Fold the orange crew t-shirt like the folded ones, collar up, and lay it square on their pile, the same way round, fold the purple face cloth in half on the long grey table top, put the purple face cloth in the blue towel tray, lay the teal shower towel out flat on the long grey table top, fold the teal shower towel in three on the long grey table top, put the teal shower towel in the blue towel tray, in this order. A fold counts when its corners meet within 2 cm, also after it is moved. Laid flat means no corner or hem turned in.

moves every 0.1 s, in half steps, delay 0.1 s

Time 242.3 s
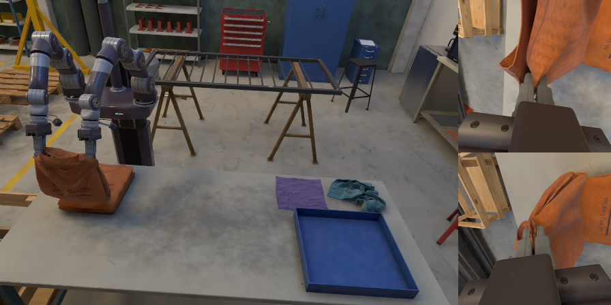C536 R317697500499590456503544590008e310606583 L370697498499590456503544590008e384608580

R501550494502500500500 L501550494502500500500
R501548510506500499500 L501550510506500501500
R501544524508500499500 L501544524508500499500
R501540538510500499500 L501540538512500499500
R501534544512500499500 L500534546512500499500
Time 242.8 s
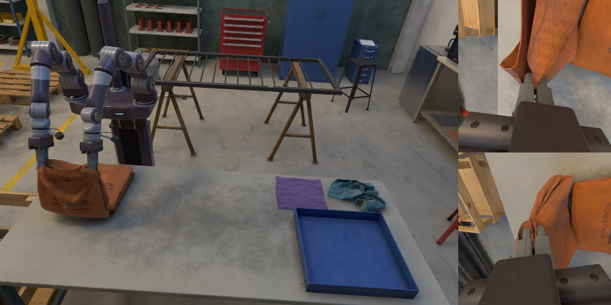C536 R317711499498591459504541591008e311613576 L370711497499591459504541591008e383615574

R500532546512500499500 L502534549512500499500
R502532547512500499500 L502532547512502499500
R502534547512500499500 L502534549512502499500
R502534547510500499500 L502532549512500499500
R502532549510502499500 L502532549510500499500
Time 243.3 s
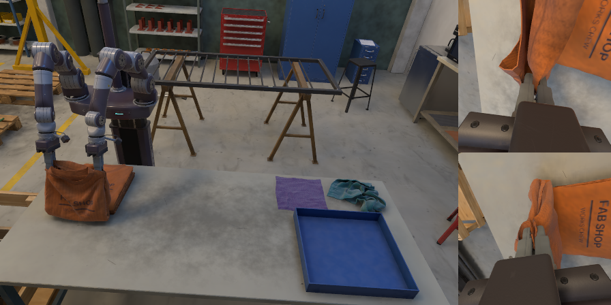C536 R318722512499596471503529596008e311614576 L371722510499595470504530595008e382616574

R502530549510502499500 L502532549510500499500
R502534549510500499500 L502532549510500499500
R502534547508500499500 L502532549510500499500
R500534546508500499500 L502534547508500499500
R500534546510500499500 L501534544508500499500
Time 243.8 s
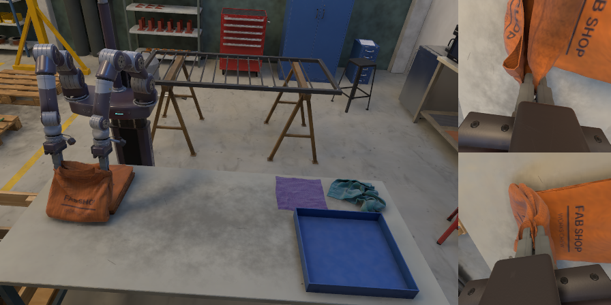C536 R318731525499598479504521598008e312616575 L371731523499598479504521598008e381618574

R503536545510500501500 L500534546510500501500
R503536545508500501500 L501534544508500501500
R501532540506500499500 L503532543508502499500
R500526536506500499500 L502526536
R501518526 L501518526504500500500
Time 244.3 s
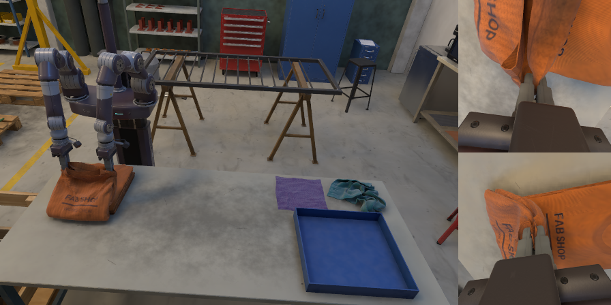C536 R319740535499599485504515599008e314620574 L371740533500599485504515599008e380621573

R502510516504500500500 L500510516
R501502508 L501504508502500500500
hold
R500498502
hold
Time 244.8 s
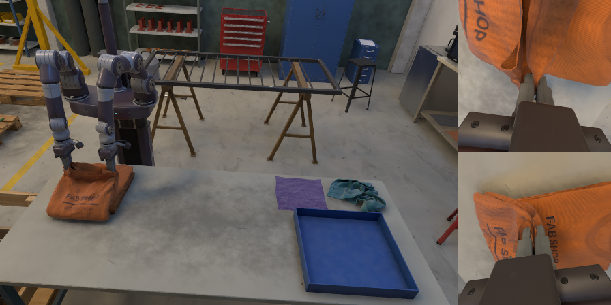C536 R319743538499599488504512599008e314621573 L372743536499599487504513599008e380623572

hold
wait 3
R501500506 L501500508502500500500
R501504512502500500500 L503504512
R502508520 L504508521504500499500
R501514528504500499500 L505512529506500499500
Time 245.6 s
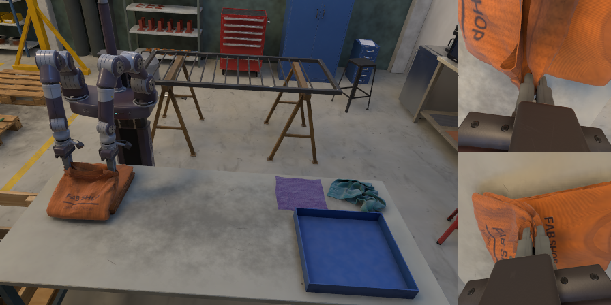C536 R319744540499599489504511599008e314622573 L372744538500599489504511599008e380623572

R502518536506500499500 L504516535506500501500
R501520538506500501500 L505520539506500501500
R503522539506500501500 L505522541506500499500
R503522541506502499500 L505522539506500499500
R501524540506500499500 L503522539506500499500
